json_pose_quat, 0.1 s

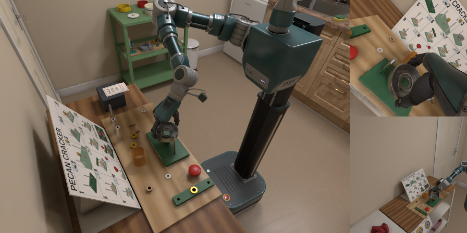R 496 7 112, 1 0 -100, 95 32 1, 89, tips 15 -5 124, 24 98 125, 7 100 126, -10 42 56, -22 42 51. Base. Camera 728 528 746, -32 -64 -70, -90 44 2
{"arm": {"position": [0.496, 0.007, 0.112], "rotation": [0.001, 0.583, 0.813, 0.004], "gripper": 0.089, "thumb": [0.015, -0.005, 0.124], "index": [0.024, 0.098, 0.125], "middle": [0.007, 0.100, 0.126], "ring": [-0.010, 0.042, 0.056], "little": [-0.022, 0.042, 0.051]}, "base": [0.000, 0.000, 0.000]}

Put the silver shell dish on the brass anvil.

{"arm": {"position": [0.496, 0.008, 0.088], "rotation": [0.002, 0.583, 0.813, 0.006], "gripper": 0.075, "thumb": [0.015, 0.012, 0.126], "index": [0.023, 0.088, 0.127], "middle": [0.007, 0.093, 0.126], "little": [-0.021, 0.041, 0.051]}}
